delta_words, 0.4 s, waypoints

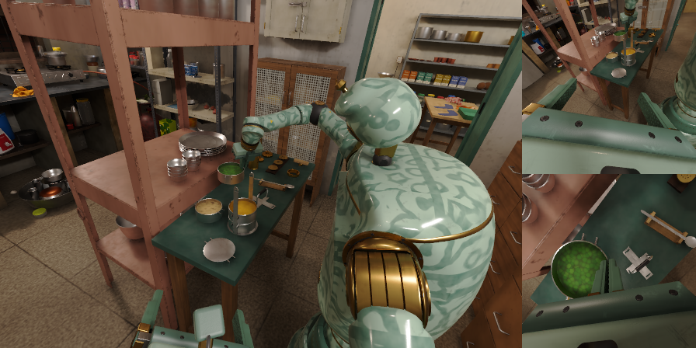R -43 497 924, -17 93 34, 90 0 44, 3. L -66 350 209, -19 39 90, 92 38 3, 110. Base. Camera 689, 3 50 87, 100 -6 0

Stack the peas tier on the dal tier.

R left 9 up 59 near 144 tipnear 1 cw 24 close 3 L right 0 B500500500
